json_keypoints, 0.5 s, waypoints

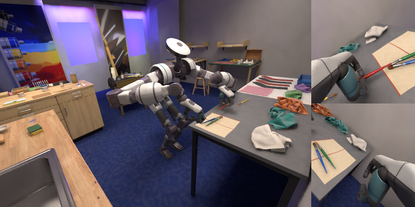R 641 -397 898, 1 0 -100, 96 26 1, 12, tips 24 35 133, 26 81 135, 9 54 93. L 641 44 857, 0 0 -100, -100 -4 0, 0, tips 25 -44 134, 27 -70 135, 9 -55 81. Base. Camera 1107 -1068 1407, -72 57 -41, 65 76 -8
{"right": {"points": [639.3, -397.0, 1017.8, 625.3, -401.5, 897.6, 656.1, -393.1, 898.0], "thumb": [24.4, 35.1, 132.9], "index": [26.2, 80.9, 135.3], "middle": [8.7, 54.1, 92.6]}, "left": {"points": [641.4, 44.3, 977.3, 631.0, 43.9, 857.4, 651.0, 44.6, 857.3], "thumb": [24.6, -43.6, 133.6], "index": [27.4, -70.0, 135.5], "middle": [8.7, -55.2, 80.9]}, "base": [0.0, 0.0, 0.000]}

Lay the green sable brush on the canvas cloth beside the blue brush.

{"right": {"points": [639.1, -397.1, 1018.0, 625.0, -401.5, 897.8, 656.3, -393.0, 898.2], "thumb": [24.4, 34.9, 132.9], "index": [26.3, 80.7, 135.3], "middle": [8.7, 53.9, 93.1]}, "left": {"points": [660.1, -99.9, 967.8, 649.9, -99.9, 847.8, 669.9, -99.7, 847.7], "thumb": [24.4, -46.5, 132.6], "index": [28.1, -66.7, 133.3], "middle": [8.7, -54.7, 81.6]}}
